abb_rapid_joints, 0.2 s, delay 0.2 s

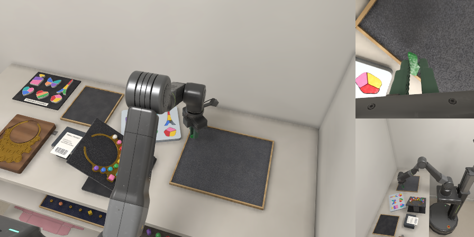R joints -2 55 68 0 57 43, 663 -45 65, 0 0 -100, -66 -75 0, 14. Torso joints 509. Base. Camera -178 -249 1084, 65 21 -73, 29 -96 -2
MoveAbsJ [-1.9,54.9,67.8,0.0,57.0,43.3], vmax, fine, tool0;
g_MoveTo 14.3;
Set_torso [508.7];
Set_base [0.0,0.0,0.0];

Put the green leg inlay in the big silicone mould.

MoveAbsJ [-6.3,58.0,61.5,-0.3,60.2,88.2], vmax, fine, tool0;
g_MoveTo 9.5;
Set_base [-0.1,0.1,0.0];
